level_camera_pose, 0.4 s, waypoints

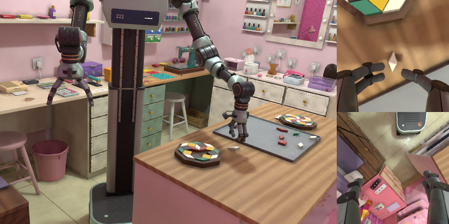R -328 387 1137, 0 100 0, 97 0 23, 126, tips 0 -75 146, 12 74 147, -12 74 147. L 351 576 1340, 0 100 0, -27 0 96, 30, tips 0 25 129, 12 -23 131, -12 -23 131. Base. Camera 629, 3 33 94, 100 -8 0
R418597534500600500597500523126t500500500i500500500m500500500 L588644585500600500473500596030t500500500i500500500m500500500 B500500500

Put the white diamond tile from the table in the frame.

L588655585500600501473500596031
